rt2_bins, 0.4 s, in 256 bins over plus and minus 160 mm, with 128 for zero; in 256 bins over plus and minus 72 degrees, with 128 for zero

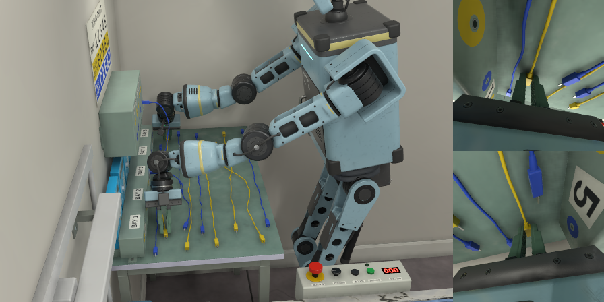R 587 -401 16, 4 -45 -89, 100 0 4, 11. L 583 265 16, -1 46 -89, -99 -9 -3, 11. Base. Camera 489 1644 982, -6 -89 -46, -100 8 -2

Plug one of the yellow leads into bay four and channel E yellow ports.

0 123 133 142 128 127 130 255 122 121 145 127 125 123 255 128 128 128
